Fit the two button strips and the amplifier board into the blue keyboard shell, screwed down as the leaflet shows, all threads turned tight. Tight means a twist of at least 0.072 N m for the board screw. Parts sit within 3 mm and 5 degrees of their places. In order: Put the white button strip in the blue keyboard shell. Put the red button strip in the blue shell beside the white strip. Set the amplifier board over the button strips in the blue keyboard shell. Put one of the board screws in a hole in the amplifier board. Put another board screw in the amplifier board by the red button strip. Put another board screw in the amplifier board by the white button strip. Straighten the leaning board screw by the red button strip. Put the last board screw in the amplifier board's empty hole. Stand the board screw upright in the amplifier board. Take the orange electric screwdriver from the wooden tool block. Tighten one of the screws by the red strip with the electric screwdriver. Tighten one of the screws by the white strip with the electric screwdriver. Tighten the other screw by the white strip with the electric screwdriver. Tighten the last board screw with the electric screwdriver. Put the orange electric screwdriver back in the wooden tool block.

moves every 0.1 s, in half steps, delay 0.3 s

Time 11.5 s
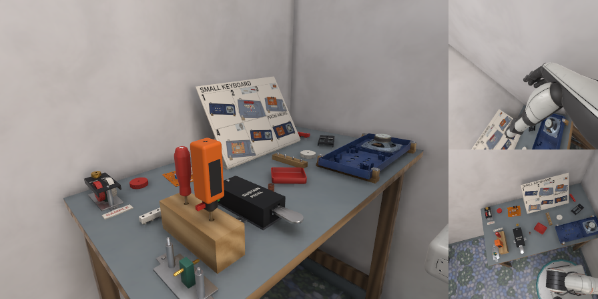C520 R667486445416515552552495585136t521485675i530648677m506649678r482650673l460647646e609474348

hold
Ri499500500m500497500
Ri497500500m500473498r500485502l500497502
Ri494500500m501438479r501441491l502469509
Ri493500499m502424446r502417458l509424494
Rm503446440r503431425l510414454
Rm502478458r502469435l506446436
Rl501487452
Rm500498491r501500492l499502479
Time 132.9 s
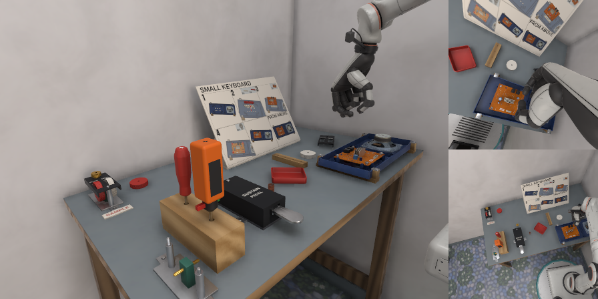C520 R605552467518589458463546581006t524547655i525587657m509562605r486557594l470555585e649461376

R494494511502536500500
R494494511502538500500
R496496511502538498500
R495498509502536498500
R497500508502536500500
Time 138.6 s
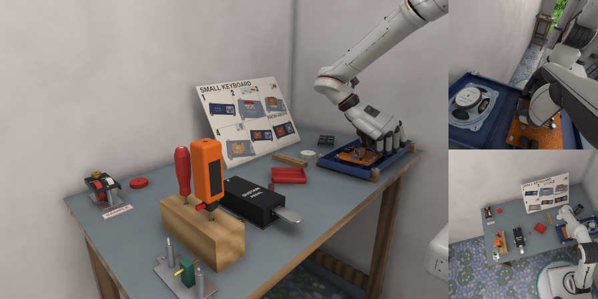C520 R626583459529593524563500422006t524547655i525587657m509562605r486557594l470555585e631469397

hold
hold
hold
hold
hold
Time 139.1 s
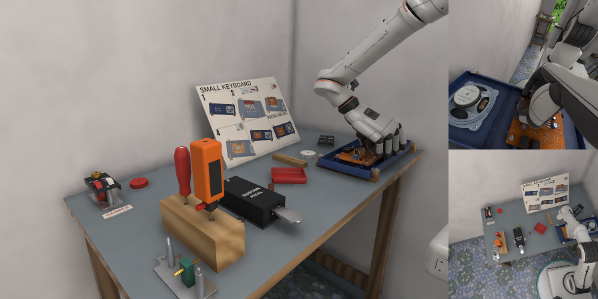C520 R626584459529593524563500422006t524547655i525587657m509562605r486557594l470555585e631470397

R500500500t500505499i500495500
hold
Ri501495500
Rt500503500i501495500
Ri501495500
Rt500503501i500495500
Rt500503500i500495500
Rt500504500i500496500
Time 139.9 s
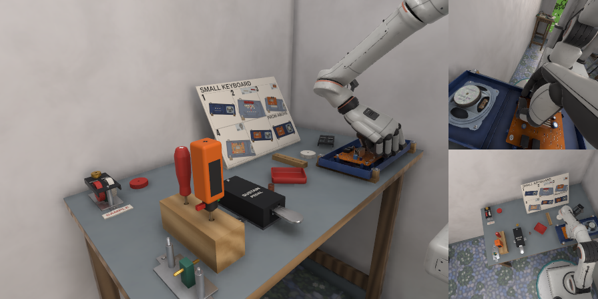C520 R626584459529593524563500422000t524552654i526579657m509562605r486557594l470555585e631470397

Rt500501499i500498499
Rt501503498i501496497m500500498r500500498l500501498
Rt501505497i501494496m500499495r500500496l501500496
Rr500500496l501501496
Rt501507497i501494497m500500495r500500496l501501496
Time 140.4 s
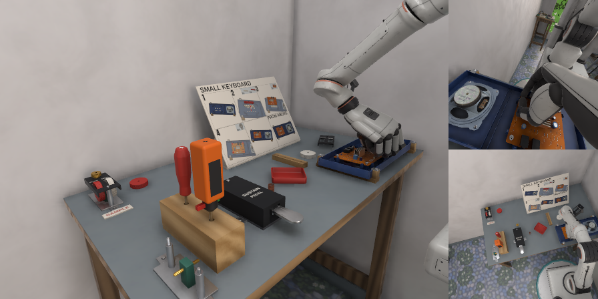C520 R626584459529593524563500422000t524554655i526577657m509562605r486557594l470555584e631470397

Rm500500495r500500496l501501496
R502494500r500500496
R502490498m500500496r500501496l500501497
R500486498m500500496r500501496l500501497
R496484499
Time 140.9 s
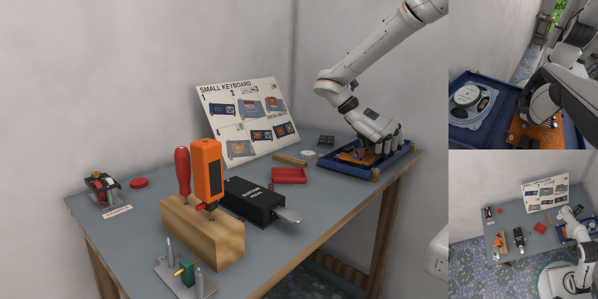C520 R626584459529593524563500422000t524554655i526577657m509561597r486557587l470557578e631470397

R494484499m500501496r500501496l500501497
R496486499
R496486499
R498488498m500502498r499502498l500501499
hold
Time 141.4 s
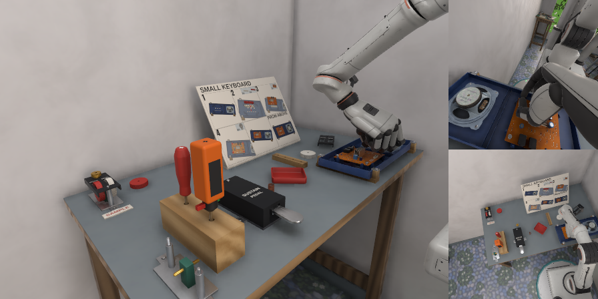C520 R625580459529593524563500422000t524554655i526577657m509562591r486558581l469559573e632469395

hold
hold
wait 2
R502498500495496505500
R502496500487492510500
R502494502482492513500
